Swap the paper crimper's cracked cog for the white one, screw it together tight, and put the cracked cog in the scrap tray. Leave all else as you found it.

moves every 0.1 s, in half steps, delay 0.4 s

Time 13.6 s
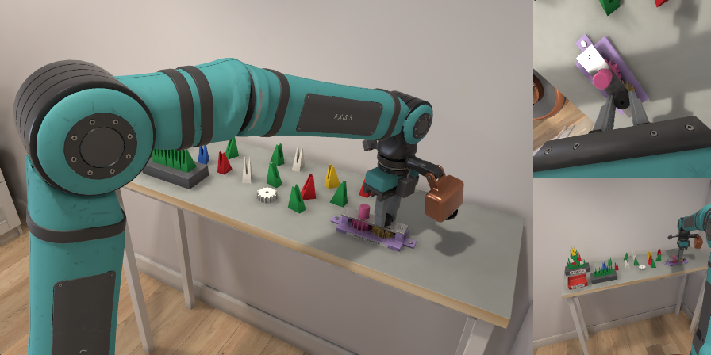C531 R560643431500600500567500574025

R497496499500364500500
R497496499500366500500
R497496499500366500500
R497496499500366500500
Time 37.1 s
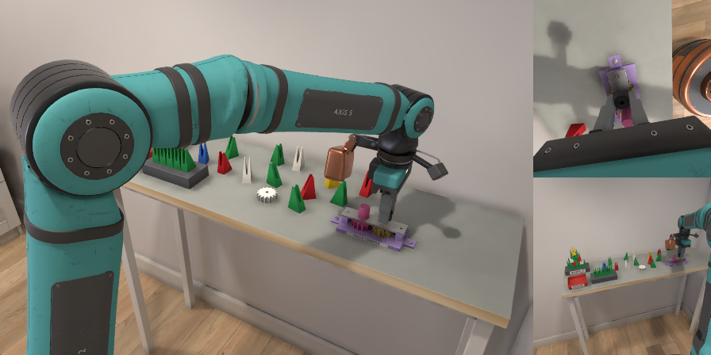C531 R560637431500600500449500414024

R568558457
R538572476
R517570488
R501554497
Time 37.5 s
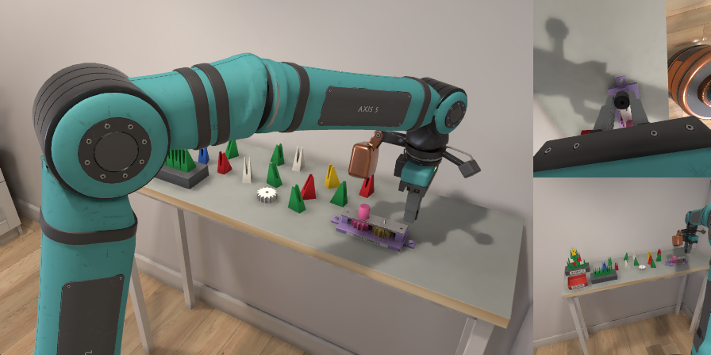C531 R574635422499600500449500414024

R497540499
R498522501
hold
hold
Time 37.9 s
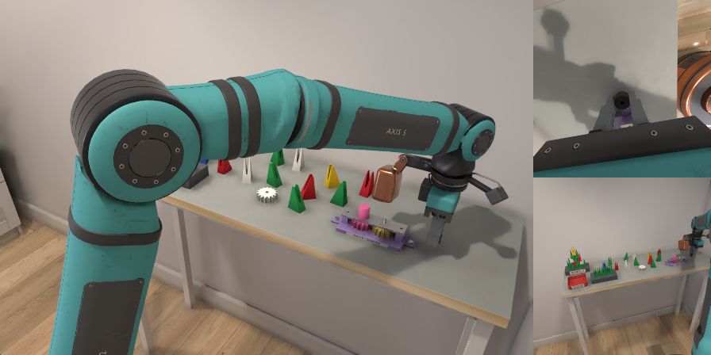C531 R582647418500600500449500414024

hold
R497498499500500500520
hold
hold
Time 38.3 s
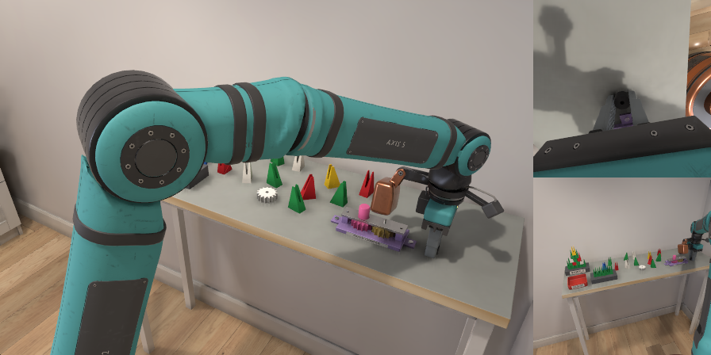C531 R582651418500600500449500414024

hold
hold
hold
R498472501
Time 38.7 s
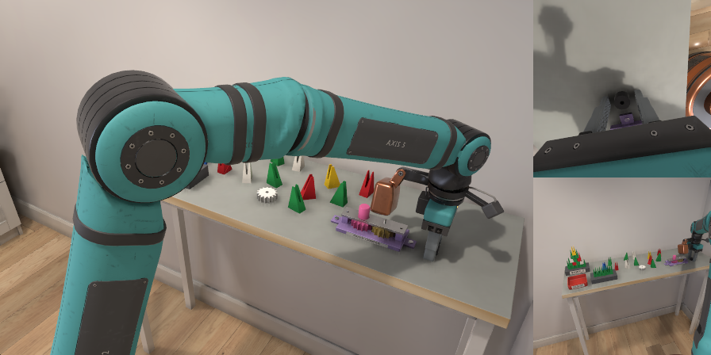C531 R582651418500600500449500414044

R496446501
R494418502
R487410506
R461422522
R431444539
R404470554
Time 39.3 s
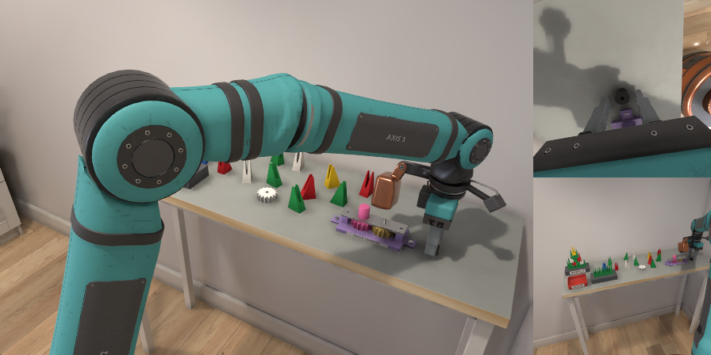C531 R581644418500600500449500414044

R396488561
R394502562
R403516557
R433534538
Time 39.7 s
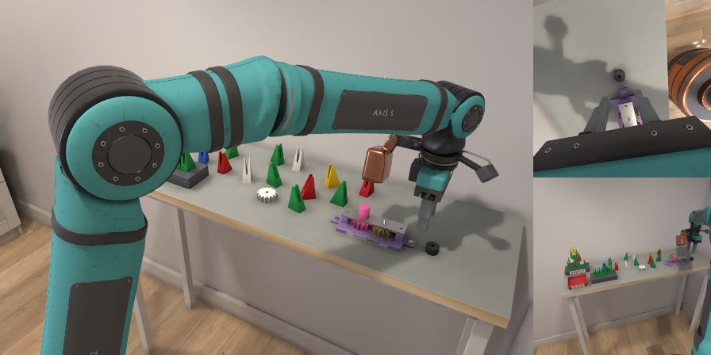C531 R572634423500600500449500414044

R466550518
R491552503
R497540499
R497522499
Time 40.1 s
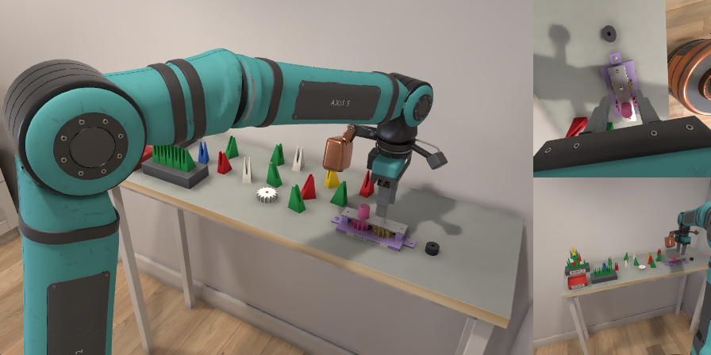C531 R556636433500600499449500414044

hold
hold
R499498498500500500476
hold
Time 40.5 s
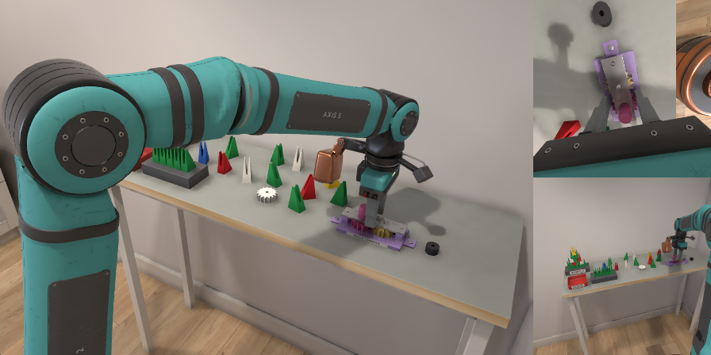C531 R555644434500600500449500414044

hold
R497498499
hold
hold
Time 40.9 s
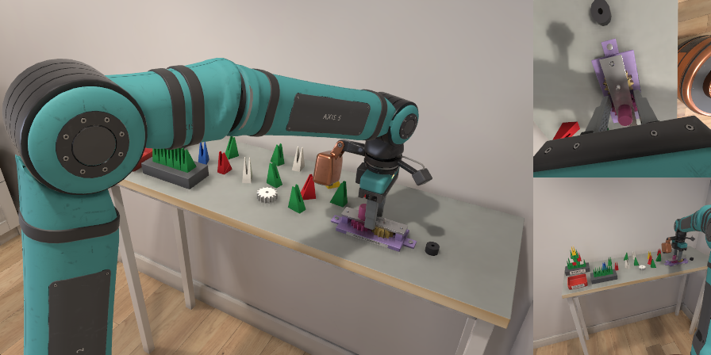C531 R555644434500600500449500414031

R497478499
R499458498
R499436498
R497432497
R487442481
R476456460
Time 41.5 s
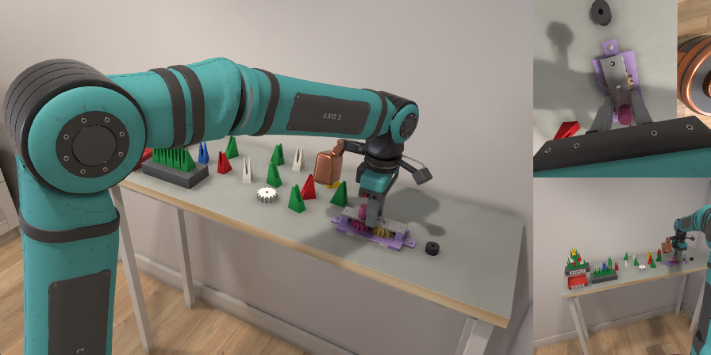C531 R555642434500600500449500414031

R459480430
R450504416500502500500
R456544428
R469580454
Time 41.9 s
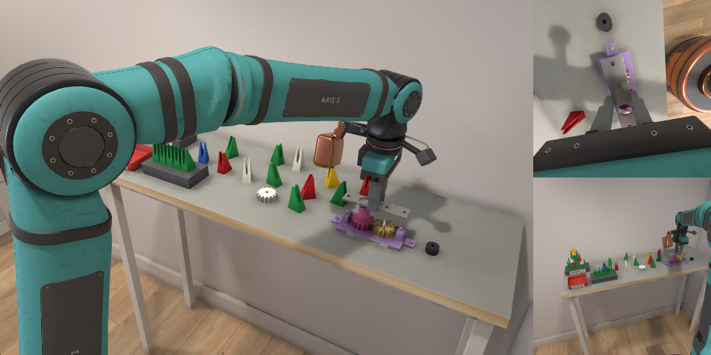C531 R553632431500600500449500414031

R486594479
R495584491
R497558497
R497540499
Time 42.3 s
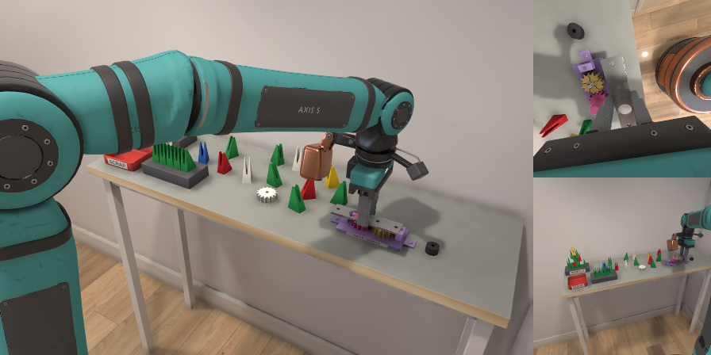C531 R546637419500600500448500414031

R497522499
hold
hold
hold
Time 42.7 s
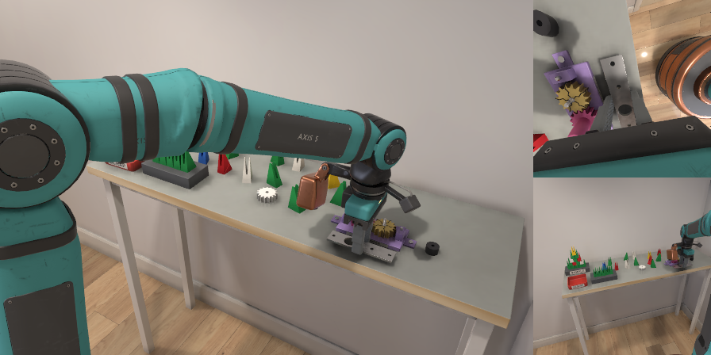C531 R545650418500600500448500414031

R500498500500500500513
hold
hold
hold
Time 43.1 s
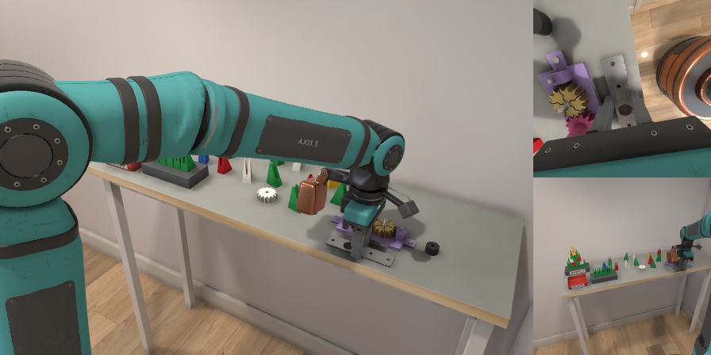C531 R545651418500600500448500414031

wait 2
R497476499
R500450500
R501422502
R510414509500498500500
R534432531500492500500
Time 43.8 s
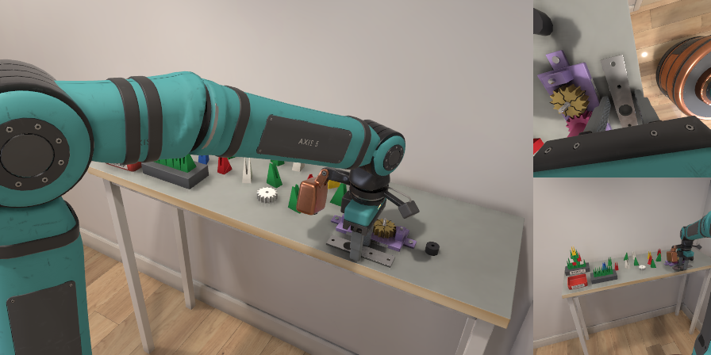C531 R545651418500600500448500414044

R561462553500486500500
R573500566500482500500
R568526561500484500518
R543544540
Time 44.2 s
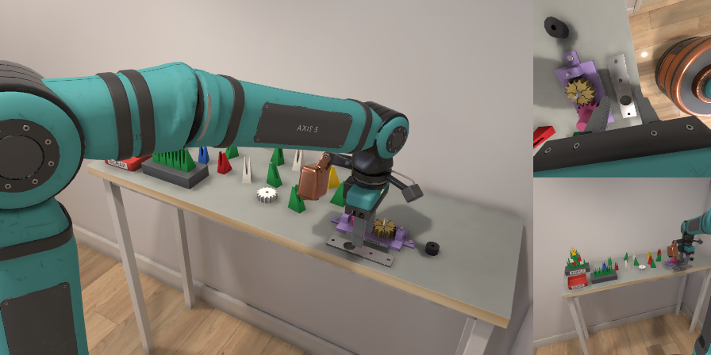C531 R546639419500600500449500414044

R521552518
R504550505
R497538499
R497522499
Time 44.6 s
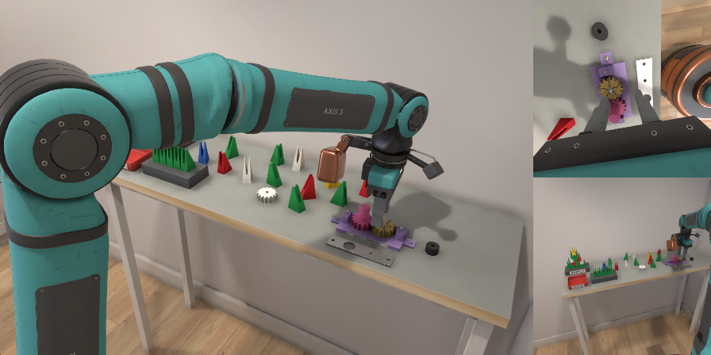C531 R558639430499600500457499410061

hold
hold
R497498499500498500482
hold
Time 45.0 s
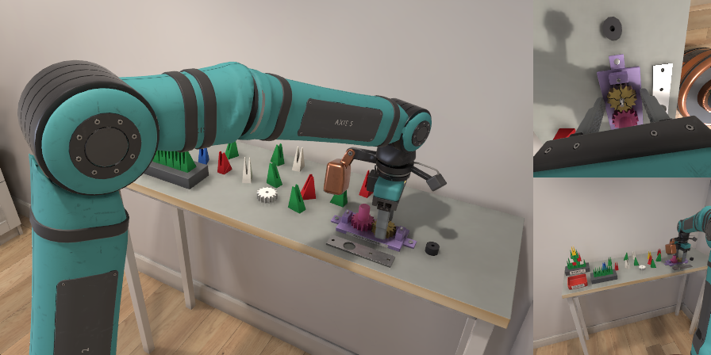C531 R560647431500600500458500409062

hold
hold
hold
R499498498500500500493
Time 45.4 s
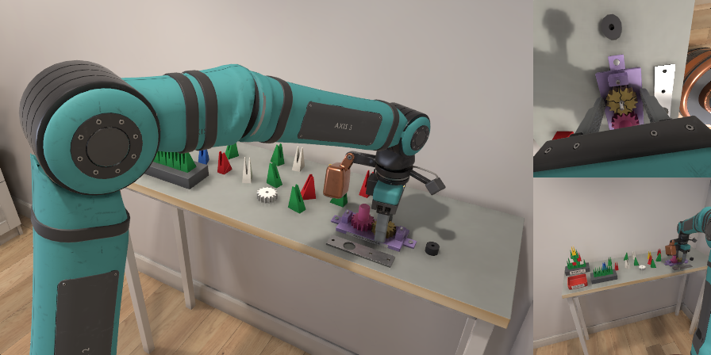C531 R560648431500600500458500409050

R499498498500500500504
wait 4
R497470499
R497440499
R497402499
R494380502503500497500
R479374514511502490500
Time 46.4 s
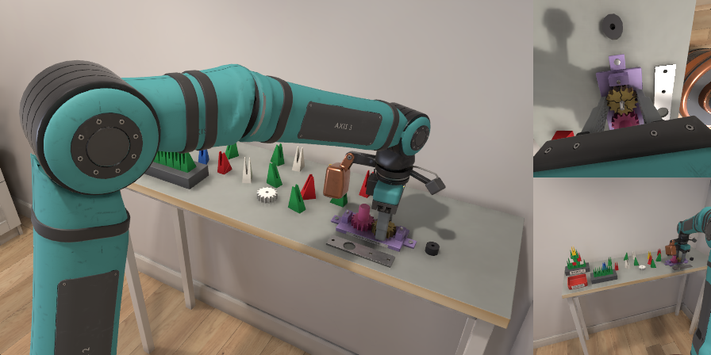C531 R560648431500600500459500409049

R461382528521502482500
R435408546533502474500
R418438558541500467500
R408466564548500462500
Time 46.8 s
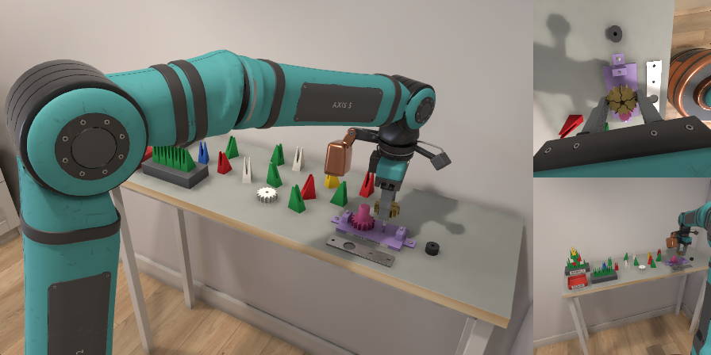C531 R559630432501600502458502409049

R405480567551502459500
R401488568552502461500
R395490568551500463500
R387492571547498471500
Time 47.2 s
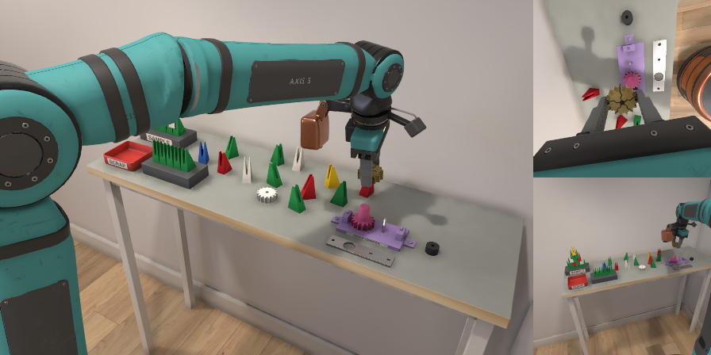C531 R547617441519595523460529413049

R381492571542498479500
R378494570535498490500
R376496568525496500500
R373498567518494509500
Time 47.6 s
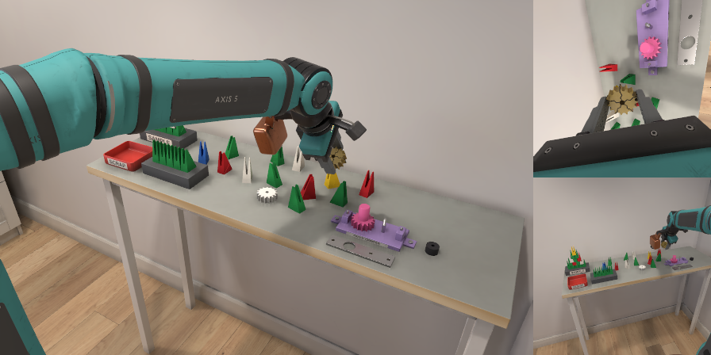C531 R529615453539578548470560426049

R373500567513492514500
R373500567510492518500
R370500566509492520500
R370500566509492520500
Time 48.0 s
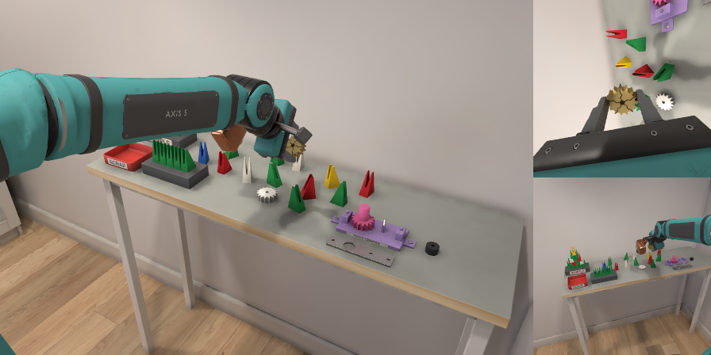C531 R508614465541568561472573437049

R370500566509492520500
R371498568509490520500
R371498568509490520500
R370498566508492518500
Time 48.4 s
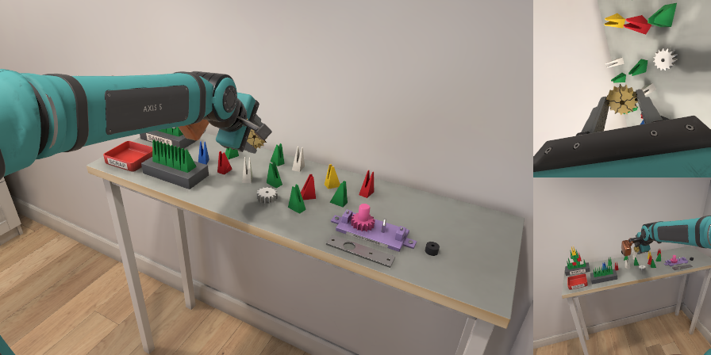C531 R487615476531568566467573440049

R370500566505492520500
R372502563496494518500
R373504561485494518500
R372506559472498516500
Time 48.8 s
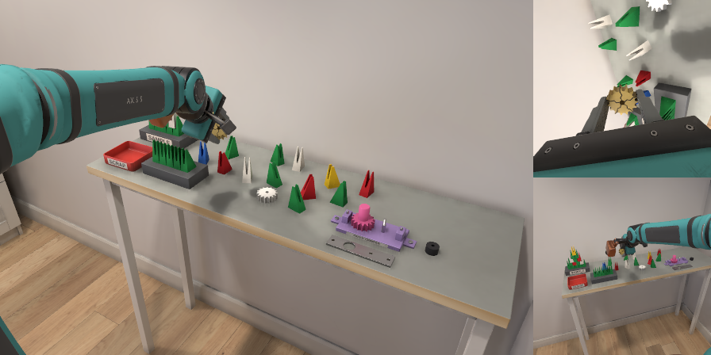C531 R465614488521568571461572442049

R374508556461498516500
R379508553450500513500
R385508546441500514500
R389508540436502511500
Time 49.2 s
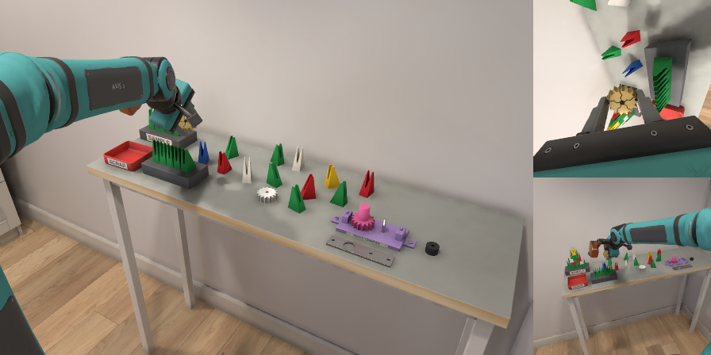C531 R443615499512574567456564437049

R392512537436502510500
R398528535437502509500
R405546533442502510500
R428572525456500507500
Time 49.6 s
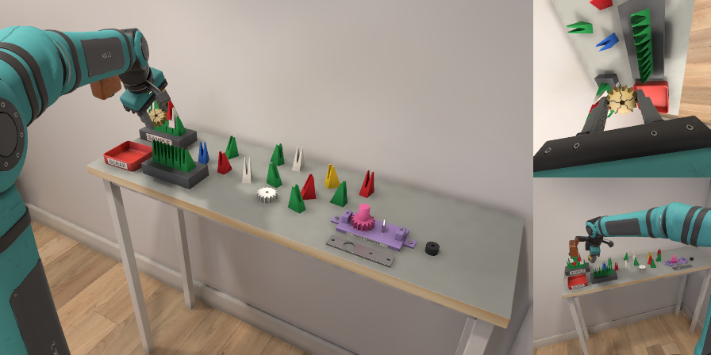C531 R423616508505592540452537421049

R451588517470500504500
R474586505484500503500
R489570499
R497542497
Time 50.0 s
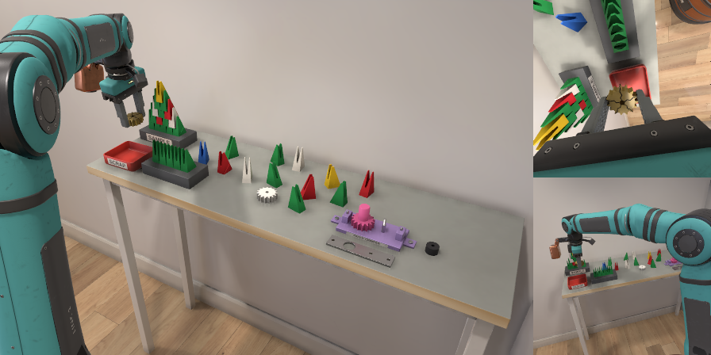C531 R407623514501600507450507414049

R499518498500500500500
hold
hold
hold
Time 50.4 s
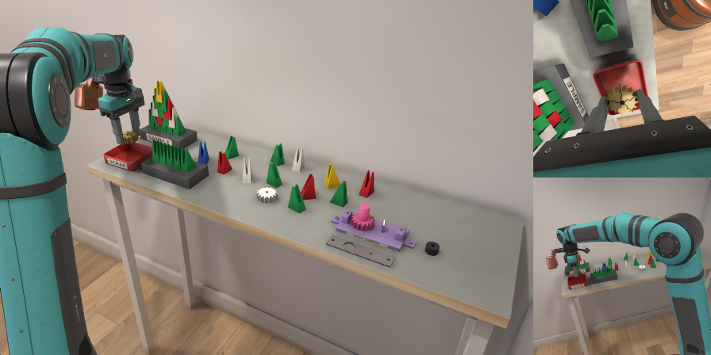C531 R404636515500600500450500414049

hold
hold
R501496497
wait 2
R497518499
R496538499
R494554500
R496552499
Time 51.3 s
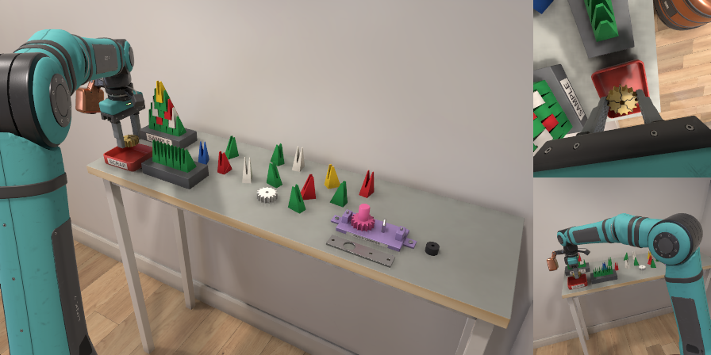C531 R404637515500600500450500414049

R499544496
R501532497
R501518497
hold
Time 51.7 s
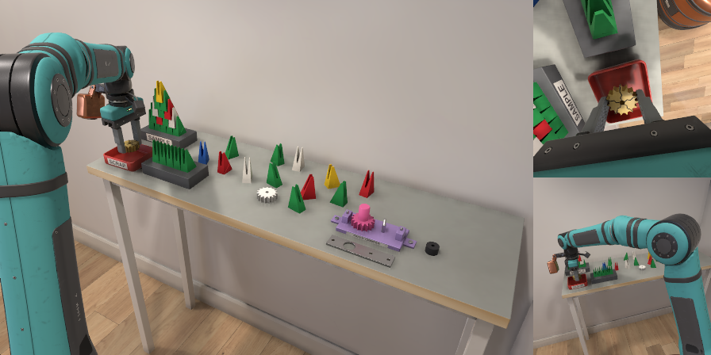C531 R403644515500600500450500414049

R499500498
hold
hold
R499500498500500500510
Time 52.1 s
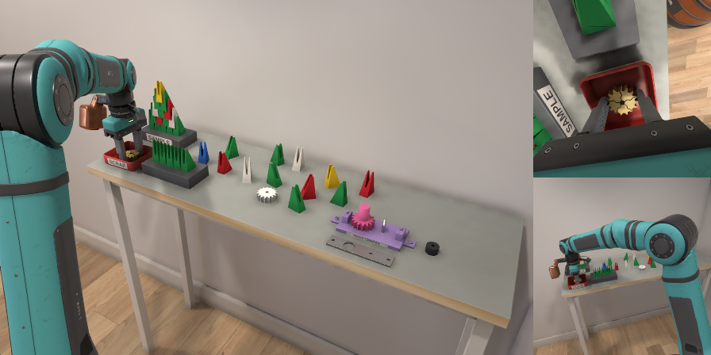C531 R403650515500600500450500414049

R499500498500500500508
hold
hold
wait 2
R499470498
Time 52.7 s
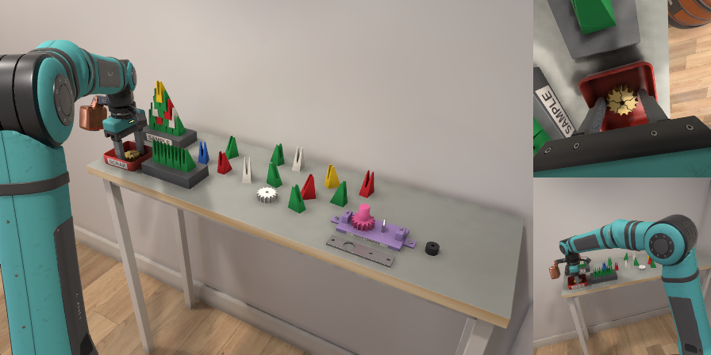C531 R403650515500600499450500414057

R499440498
R499404496
R502384495502500499500
R513372494508502499500
R526372489516506499500
